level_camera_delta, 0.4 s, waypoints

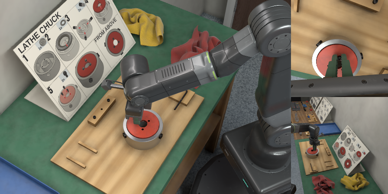R -32 1065 713, 0 100 0, 15 0 99, 9. Camera 1147, -1 80 60, 100 1 0

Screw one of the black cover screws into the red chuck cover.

R500499500500609501491
